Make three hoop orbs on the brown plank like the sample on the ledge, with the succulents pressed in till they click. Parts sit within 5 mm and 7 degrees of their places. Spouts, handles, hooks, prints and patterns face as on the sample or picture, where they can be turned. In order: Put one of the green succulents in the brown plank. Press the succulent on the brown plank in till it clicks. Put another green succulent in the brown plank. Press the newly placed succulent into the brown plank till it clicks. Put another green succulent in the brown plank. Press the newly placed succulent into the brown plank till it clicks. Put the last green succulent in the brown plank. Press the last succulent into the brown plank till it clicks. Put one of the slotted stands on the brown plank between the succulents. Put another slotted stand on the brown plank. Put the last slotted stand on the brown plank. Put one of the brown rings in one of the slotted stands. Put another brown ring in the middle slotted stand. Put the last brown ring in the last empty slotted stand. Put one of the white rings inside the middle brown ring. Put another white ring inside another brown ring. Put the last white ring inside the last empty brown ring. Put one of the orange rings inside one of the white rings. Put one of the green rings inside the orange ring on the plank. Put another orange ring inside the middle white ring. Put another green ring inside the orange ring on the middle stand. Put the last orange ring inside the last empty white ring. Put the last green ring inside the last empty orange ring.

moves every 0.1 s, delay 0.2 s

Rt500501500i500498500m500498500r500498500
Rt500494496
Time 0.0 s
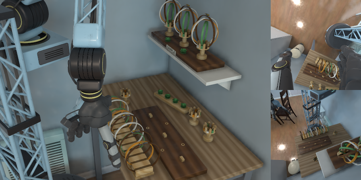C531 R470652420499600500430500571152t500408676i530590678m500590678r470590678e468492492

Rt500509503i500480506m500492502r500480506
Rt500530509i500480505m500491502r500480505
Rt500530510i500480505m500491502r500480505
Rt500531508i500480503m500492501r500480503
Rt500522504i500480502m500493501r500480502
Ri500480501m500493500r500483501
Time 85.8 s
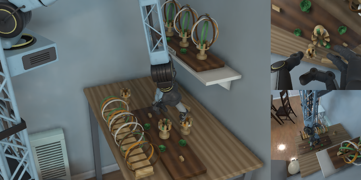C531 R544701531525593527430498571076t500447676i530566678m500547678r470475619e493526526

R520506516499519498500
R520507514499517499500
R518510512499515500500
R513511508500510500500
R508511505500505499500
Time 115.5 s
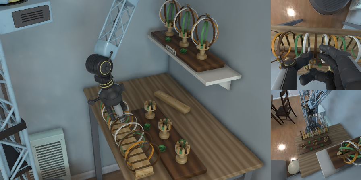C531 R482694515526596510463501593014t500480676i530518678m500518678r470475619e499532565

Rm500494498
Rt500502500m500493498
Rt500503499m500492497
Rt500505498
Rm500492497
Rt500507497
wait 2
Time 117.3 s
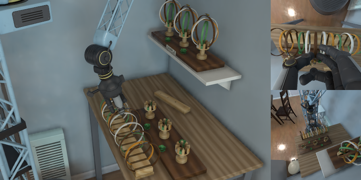C531 R482684516526596510463501593005t500483676i530518678m500511677r470475619e497521565

R505499501500498499500
R510496504500496499500
R520492509501493499500
R528489513501490498500
R536486516502486497500
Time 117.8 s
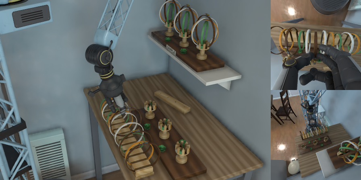C531 R484683516526596510460501592005t500483676i530518678m500511677r470475619e497520566

R537485519502483498500
R535485519502481498500
R530487518501481499500
R523488516501481499500
R520489516501481500500
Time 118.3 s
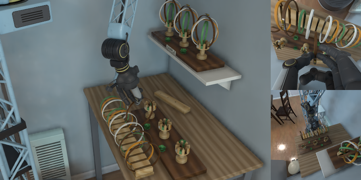C531 R500677525526595520439500579005t500483676i530518678m500511677r470475619e494510567

R516490516501481500500
R514491516501481500500
R511492517501481500500
R510492517501481500500
R509493517501481501500
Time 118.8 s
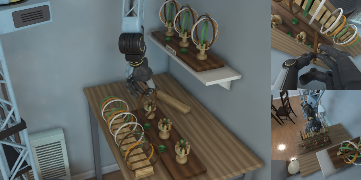C531 R510671533518594528416499555005t500483676i530518678m500511677r470475619e492504568

R509493517501481501500
R508493517500481501500
R507494518500481501500
R507494519501481501500
R507495519501481501500
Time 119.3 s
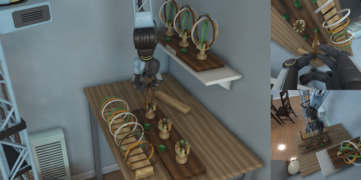C531 R514668542506594533403498524005t500483676i530518678m500511677r470475619e490501571

R508496518500481500500
R508497519500481500500
R507497519500481500500
R506498519500481500500
R506501517500483500500
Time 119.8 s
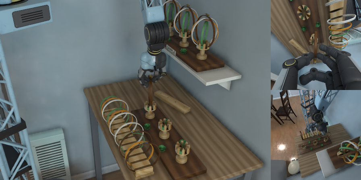C531 R518666551493594534401497490005t500483676i530518678m500511677r470475619e487501577

R505504514500486500500
R503507510500491500500
R502508505500495500500
hold
R500502500
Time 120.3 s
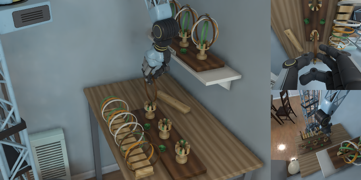C531 R520667559484594530407496463005t500483676i530518678m500511677r470475619e485506583

hold
hold
hold
R501503500501499500500
R502506499502499501500
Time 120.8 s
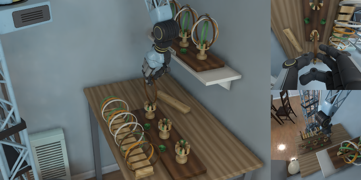C531 R520668560484594530407496463005t500483676i530518678m500511677r470475619e485506583

R502509499
R502509499501499501500
R501508500
R500507500
R500507500
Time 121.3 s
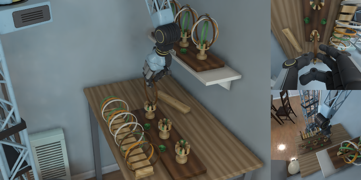C531 R521671559482593532408496461005t500483676i530518678m500511677r470475619e487509581

R500507500
R500508500
R500508500
R500508500
R500507499
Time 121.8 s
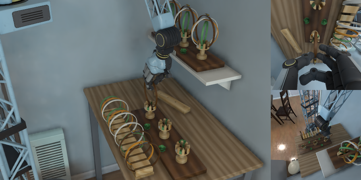C531 R521675559482593532408495461005t500483676i530518678m500511677r470475619e488513581

R500505499
hold
hold
hold
Rt500493500m500503500
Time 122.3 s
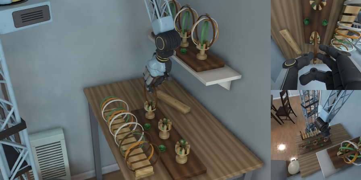C531 R521678559482593532408496461005t500483676i530518678m500511677r470475619e489515580

Rt500495499
Rm500503500
Rt500497500m500504500
Rt500500501m500505501
hold
hold
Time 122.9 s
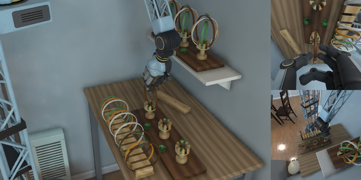C531 R521678559482593532408496461014t500478675i530518678m500515677r470475619e489515580

Rt500501500
hold
hold
R501495499
R501490496
R502483492500501500500
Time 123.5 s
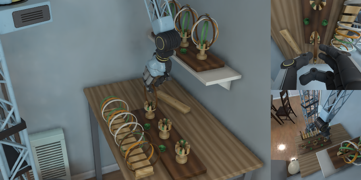C531 R521678559482593532408496461016t500479676i530518678m500518678r470475619e489515580

R500482488500503500500
R497485483500507500500
R492491478500512500500
R488497472499516500500
R485499469499518499500
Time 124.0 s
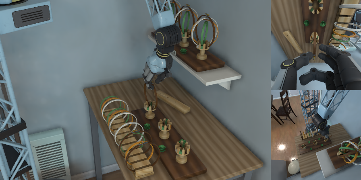C531 R521671555484593533406496465016t500479676i530518678m500518678r470475619e489509578

R484501468499519499500
R483501469498519500500
R483502469498519500500
R483502469498519500500
R483503469499519500500
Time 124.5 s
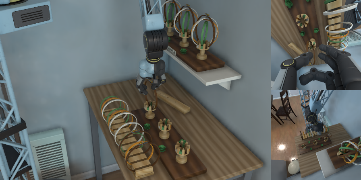C531 R514670540495594534400497495016t500479676i530518678m500518678r470475619e492505569

R484503469499519500500
R484503470498519500500
R484503470498519500500
R483503470498519500500
R483504469498519500500
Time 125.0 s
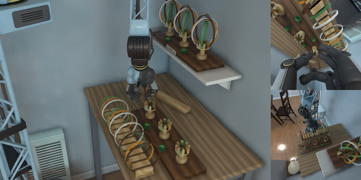C531 R507672524507595532404497529016t500479676i530518678m500518678r470475619e496505559

R484504469498519500500
R485505471498519500500
R485506471498519500500
R486507471498519500500
R486508471498519500500
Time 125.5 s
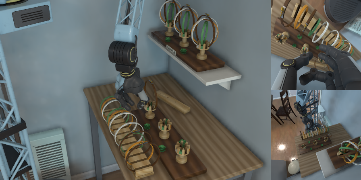C531 R499674508516596525419499559016t500479676i530518678m500518678r470475619e499507549

R488510473499519500500
R489513474499519500500
R491515476499519501500
R494518479499517501500
R497519484499514500500
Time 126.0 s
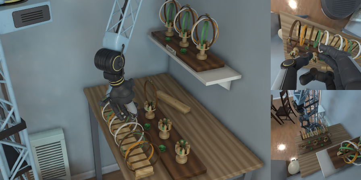C531 R492679493524596515446500584016t500479676i530518678m500518678r470475619e503515537

R500517491499510500500
R501513496
R501507499500502500500
hold
R500500500
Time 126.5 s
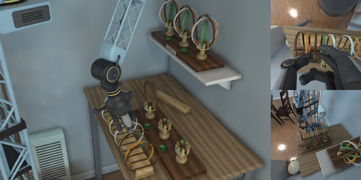C531 R491687487525596509462501593016t500479676i530518678m500518678r470475619e505521533

hold
hold
R501504500
R502508500500500499500
R503512501
R503513502501500498500
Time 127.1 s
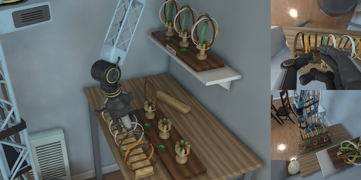C531 R491688487525596509463501593016t500479676i530518678m500518678r470475619e505522533

R503512502
R502510501
hold
R500502500
hold
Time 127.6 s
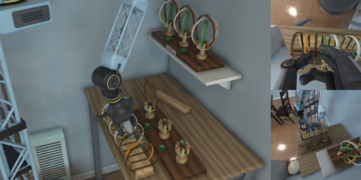C531 R493694487527596510463501593016t500479676i530518678m500518678r470475619e506529532

hold
Rt500505500m500494499
hold
Rt500504500m500494499
Rm500494499
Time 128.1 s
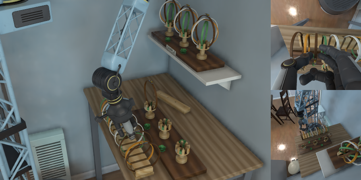C531 R493694487527596510463501593012t500480676i530518678m500516678r470475619e506529532

Rm500494498
Rt500502500m500493498
Rt500504499m500492497
hold
Rt500506498m500492497
Rt500507497
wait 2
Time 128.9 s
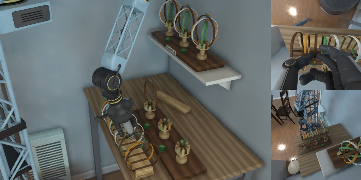C531 R493694487527596510463501593005t500482677i530518678m500511677r470475619e506529532

R500495500
R500489500
R500481500
R500478500
R500479500
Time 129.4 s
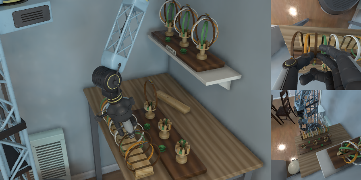C531 R493692487527596510463501593005t500483676i530518678m500511677r470475619e505525533

R500485500
R500492500
R500497500
hold
hold
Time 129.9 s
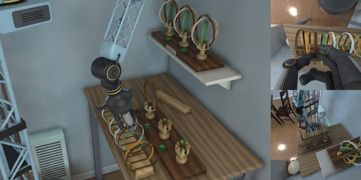C531 R493684487527596510463501593005t500483676i530518678m500511677r470475619e504519533

R504497502500498500500
R509493505500495500500
R518487509500491499500
R524484513501487499500
R530481515502484498500
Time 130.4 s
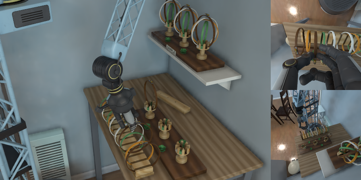C531 R495683488527596511460501592005t500483676i530518678m500511677r470475619e504517534

R531481516502481499500
R529482516502480499500
R526485515501479499500
R522487513501479499500
R519489513501479500500
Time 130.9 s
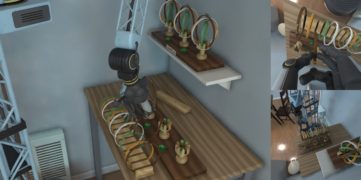C531 R508674496524595521436499577005t500483676i530518678m500511677r470475619e501507537

R518491513502480500500
R517492513502480500500
R516493512501480500500
R516493512501480501500
R515494512501480501500
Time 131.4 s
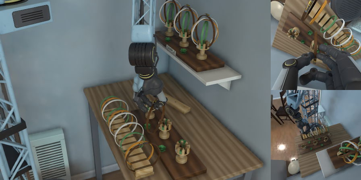C531 R518669503515594530413498549005t500483676i530518678m500511677r470475619e499504540

R515495513501479501500
R515496513501479500500
R515496513501480500500
R515497512501480501500
R515497513500480501500
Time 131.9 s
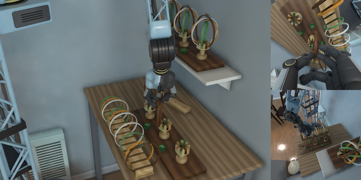C531 R526666509502594535401497514005t500483676i530518678m500511677r470475619e499505545

R515498513500480500500
R514499514501480500500
R513501512501482500500
R511504510500484500500
R508507507500489500500
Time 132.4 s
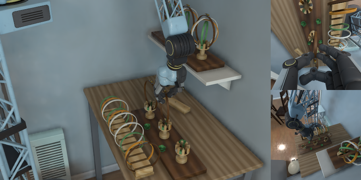C531 R533665516489593534402496479005t500483676i530518678m500511677r470475619e499509551

R504508505500494500500
R502506502
hold
hold
hold
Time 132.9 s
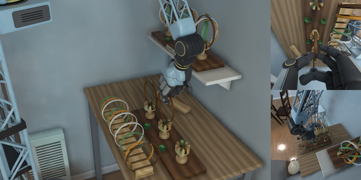C531 R536668519482593532407495463005t500483676i530518678m500511677r470475619e500514553

R499503500501499500500
R500507500
R500510499
R501509500501500500500
R500509500
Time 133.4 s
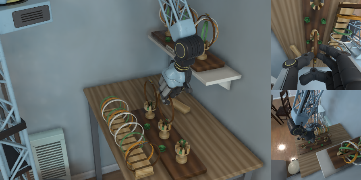C531 R536669519482593532408496462005t500483676i530518678m500511677r470475619e500515552

R500508500
R499508500
R500507500
R500507500
R500507500
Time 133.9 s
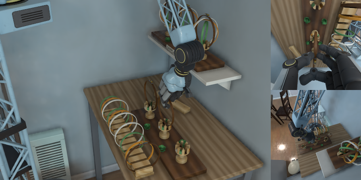C531 R536674519482593533408496462005t500483676i530518678m500511677r470475619e501519551

R500508500
R500507500
R500505500
hold
hold
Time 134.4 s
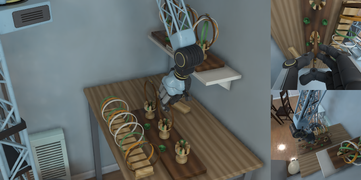C531 R536677519482593533408496462005t500483676i530518678m500511677r470475619e502522550

hold
Rt500493500m500503500
Rt500495499
Rm500503500
Rt500497500m500504500
Rt500500501m500505501
